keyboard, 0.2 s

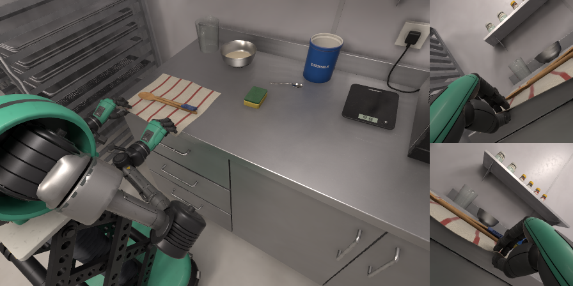R -220 637 641, 43 62 65, 33 -78 53, 5, tips 15 36 124, 21 56 126, 4 57 126, -13 50 121, -28 51 109. L -406 636 768, 42 61 67, -33 79 -51, 3, tips 15 -37 125, 21 -56 127, 3 -56 126, -13 -51 122, -28 -51 109. Base. Camera 885, -5 75 66, 100 7 0

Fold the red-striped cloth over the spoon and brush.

R> r1 x5 thumb 0 3 0 index 0 -4 -1 middle 0 -4 0 ring 0 -1 0 little 0 -1 0 L> r1 x3 thumb 0 -4 0 index 0 5 -1 middle 0 4 0 ring 0 1 0
